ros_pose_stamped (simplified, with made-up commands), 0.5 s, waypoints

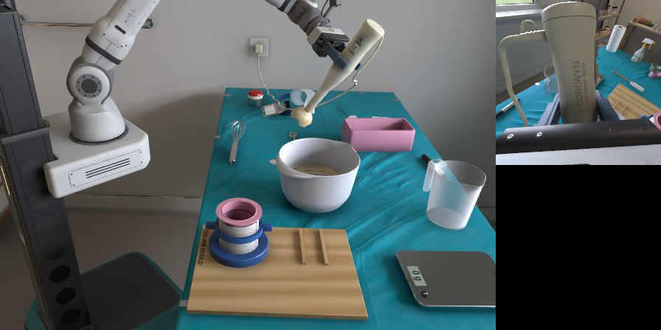R 566 -469 363, -6 -88 -48, -98 -5 20, 52. Base. Camera -372 -1160 701, 57 66 -49, 76 -65 2
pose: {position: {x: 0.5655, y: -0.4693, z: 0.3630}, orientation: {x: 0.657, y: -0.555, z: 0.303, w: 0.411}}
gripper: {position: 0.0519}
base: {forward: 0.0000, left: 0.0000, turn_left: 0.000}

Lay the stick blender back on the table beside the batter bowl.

pose: {position: {x: 0.6114, y: -0.4525, z: 0.2293}, orientation: {x: 0.810, y: -0.519, z: 0.139, w: 0.234}}
gripper: {position: 0.0419}
base: {forward: 0.0001, left: 0.0000, turn_left: 0.000}
